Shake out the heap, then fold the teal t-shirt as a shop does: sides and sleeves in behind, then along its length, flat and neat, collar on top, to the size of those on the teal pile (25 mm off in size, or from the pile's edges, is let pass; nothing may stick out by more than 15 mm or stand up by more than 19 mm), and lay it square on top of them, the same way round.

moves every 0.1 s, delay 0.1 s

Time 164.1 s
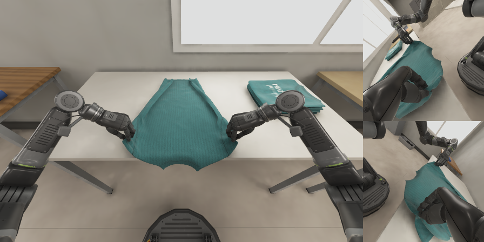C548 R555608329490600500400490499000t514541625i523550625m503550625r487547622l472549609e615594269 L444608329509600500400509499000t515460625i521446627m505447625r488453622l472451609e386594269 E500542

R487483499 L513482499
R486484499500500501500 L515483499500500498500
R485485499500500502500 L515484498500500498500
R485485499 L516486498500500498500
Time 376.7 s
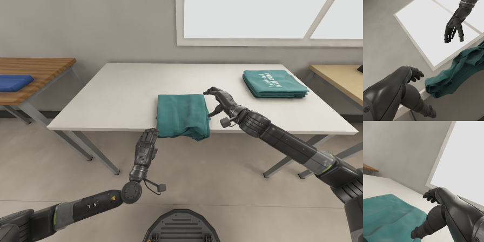C548 R532594363454569555487433573090t515495625i521599626m504599625r487600622l472599605e618588272 L471624335516546587490589455090t514506625i521401625m504400626r487401622l472401605e389607253 E500542

R508511458513500506500l500501500 L501502499503496499500
R507515459513500505500 L501501499503496500500
R506520461513500505500 L501501499503496500500
R506524464514500506500 L501501499503496499500
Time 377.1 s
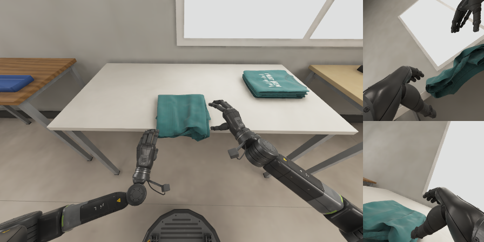C548 R535598347448554567493420559090t515495625i521599626m504599625r487600622l473598606e618602250 L471625335511542590494591458090t514506625i521401625m504400626r487401622l472401605e392611252 E500542

R506531470514500505500 L501502500503496499500
R505539478513501504500 L500502500503496499500e508506503
R502544486511501503500 L500501500503496500500
R499545492509500503500 L501501500503496500500
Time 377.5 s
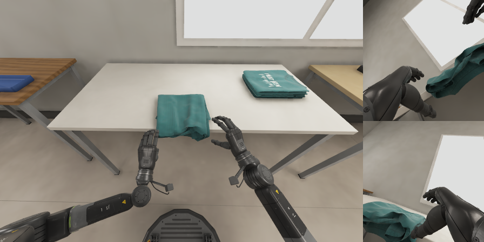C548 R537609336445537575499410543090t515495625i521599626m504599625r487600622l473598606e594623221 L472625335507538592497593462090t514506625i521401625m504400626r487401622l472401605e395613253 E500542

R497541495507499502500 L501501501503496500500
R497532497505499501500e470506497 L501501501502497499500
R498520499e488502500 L501501501501498500500
R499509500501500501500e497500501
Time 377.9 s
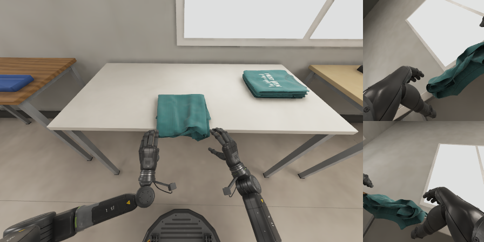C548 R536623334444528578500406534090t515495625i521599626m504599625r487600622l473598606e571629214 L472625335502535594499594465090t514506625i521401625m504400626r487401622l472401605e399616253 E500542

hold
R500500501
hold
L500499500
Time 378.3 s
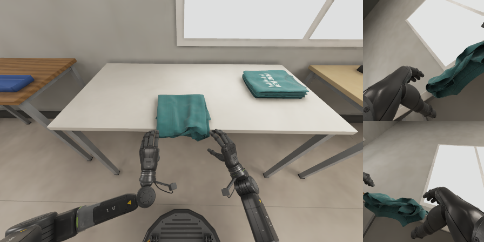C548 R536625334444527578501406534090t515495625i521599626m504599625r487600622l473598606e570630214 L472626336502535594499594465090t514506625i521401625m504400626r487401622l472401605e399616253 E500542

hold
R500500501
R501501502
hold
hold
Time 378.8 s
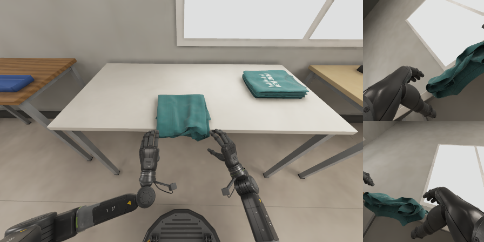C548 R536625335444528578501406534090t515495625i521599626m504599625r487600622l473598606e570630215 L472625335502535594499594465090t514506625i521401625m504400626r487401622l472401605e399616253 E500542

hold
R500499503t501494499i500505499m500505500r500506500l499506497 L501500504501500500500t501506498i500495499m500494499r500493500l499494497
R500499507502500499500t501493498i500507498m500507500r500507500l499507496e503501508 L502500507502500500500i500494499m500493499
R500500512503500499500i500505499e504502513 L503500512503500499500i500494499
R500500515504500500500e502503517 L504501515504500500500m500498500
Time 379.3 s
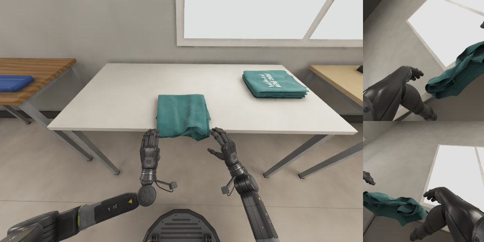C548 R536625337444527578500405532096t515489623i521605624m504605625r487606622l472602603e570630216 L472626337502533594499594467096t515511623i521395624m504395625r487394622l472396603e400616254 E500542

R500500516504500501500e501503518 L504500517504500500500t500501500
R499499516504500500500e502502519 L503500517504500500500
R499499516504500500500e501502519 L503500517504500500500
R499500516504500500500 L503500517504500500500
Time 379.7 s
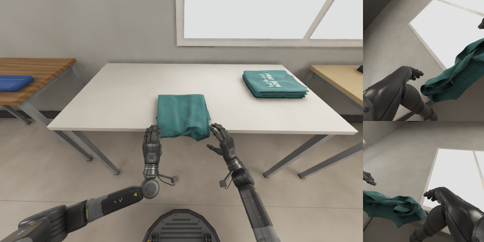C548 R536625343444522580500404527096t516488623i521606624m504606625r487607622l473602604e571631223 L474626344502527596499596473096t515513623i521395624m504394625r487394622l471396602e403617257 E500542

R498499516 L502500517
R497498516 L502499517
R495498515 L501499517
R494498514 L501499516
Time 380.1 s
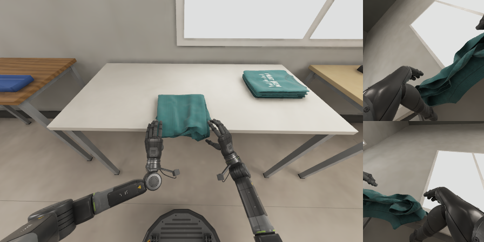C548 R535624348444520580501403524096t516488623i521606624m504606625r487607622l473602604e570632230 L475626350502525597499597475096t515512623i521395624m504394625r487394622l471396602e406618261 E500542

R492497514 L501498516
R491496512 L502497515
R490494508 L501493509
R490491503 L500487502501500500500
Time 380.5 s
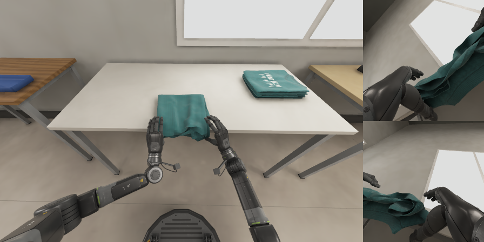C548 R532624354444520580501403525096t516488623i521606624m504606625r487607622l472602603e569632235 L475625356502525597499597475096t515512623i521395624m504394625r487394622l471396602e409617264 E500542

R492489500 L500486497
R495491499 L500490496
R497495499 L500494498
hold
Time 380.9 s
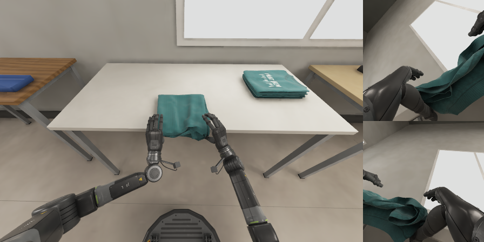C548 R529620355444520580501403525096t516488623i521606624m504606625r487607622l472602603e568632236 L475621356502524597499597476096t515513623i521395624m504394625r487394622l471396602e408617265 E500542

L500499500
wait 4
R500498499 L500500500
hold
R500499499
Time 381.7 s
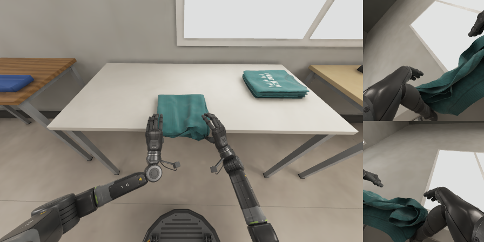C548 R529620355444520580501403525096t516488623i521606624m504606625r487607622l472603603e568632236 L475621356502524597499597476096t515513623i521395624m504394625r487394622l471396602e407617264 E500542

hold
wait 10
R500498499t500506502i500499501m500498500r500498500l500498501 L500498498t500498500i500502500m500502500r500501500l501501501
R500497498t500514502i500493501m500493500r500493500l500494503 L500497497t500493501i500507501m500508500r500507500l501505503
R500497497t500517501i500488501m500488500r500489500l500490505 L500496496t500488501i500512500m500512500r500511500l501508504
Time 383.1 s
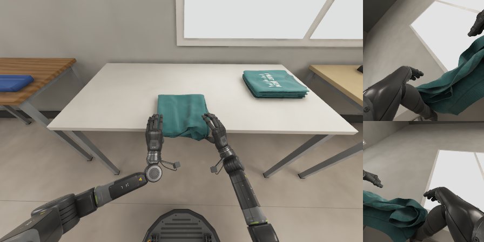C548 R528620354444520580501403525096t515490624i521604625m504605625r487605622l472601604e568632236 L475620356502524597499597476096t515511623i521398625m504395625r487394622l472396603e407617264 E500542

R500497496i500486500m500488500r500489499l500489504 L500496496t500484501m500512500r500511500l500507504
R500496497t499511500i500488500m500488500r500489500l500488502 L500496496t499486500i500505498m500512500r500511500l500508504
R500496498t499498500i500488500m500488500r500489500l500492501 L500496496t500501500i500506499m500512500r500511500l500509503
R499497498i500494500m500488500r500488500l500495500 L500496497t500506500i500511500m500512500r500511500l500511502
